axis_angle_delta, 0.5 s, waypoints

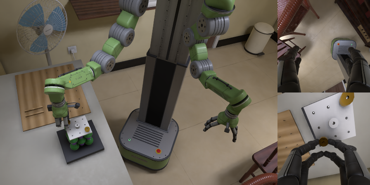R 605 -328 980, 0 0 -100, 85 52 0, 19, tips 19 -18 147, 18 18 147, -18 6 143, -18 -7 143. L 334 411 987, 0 0 -100, 0 -100 0, 126, tips 18 74 147, 18 -74 147, -18 -74 147, -18 74 147. Base. Camera 1144 196 1993, -65 -19 -74, -37 93 8

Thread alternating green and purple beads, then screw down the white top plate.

right position: -1.9 0.1 0.0; rotation: 0.00 0.00 -1.00 66.6; gripper: 0.4; thumb: 0.0 1.0 -0.4; index: 0.0 -1.4 -0.5; middle: 0.0 -0.3 -0.1; ring: 0.0 0.3 -0.1
left position: 0.0 0.0 0.0; rotation: -0.98 0.21 -0.03 0.1
base: 0.0 0.0 0.0
